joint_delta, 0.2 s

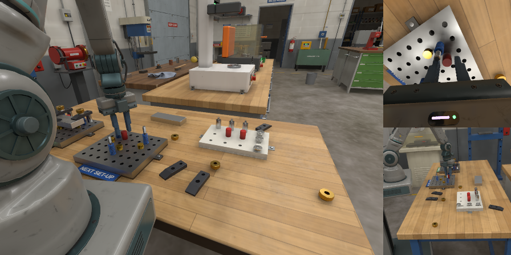R joints -2 31 11 124 -13 27 -27, 465 80 62, 0 -1 -100, 77 -64 1, 29. Torso joints 543. Base. Camera -71 -238 342, 89 13 -44, 13 -99 -3

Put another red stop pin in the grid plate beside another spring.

R544452520498518550459500 B500500500
